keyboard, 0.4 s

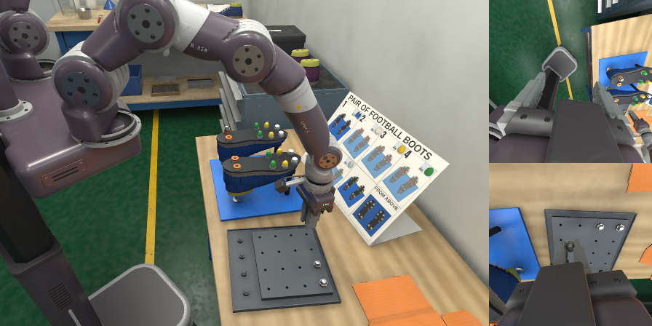R 185 615 548, 0 100 0, 32 0 -95, 16. L -285 333 983, 0 100 0, 99 0 -16, 94. Base. Camera 724, 2 62 79, 100 -3 0

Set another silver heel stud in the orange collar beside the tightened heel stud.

R> a21 r35 w28 q16 x16
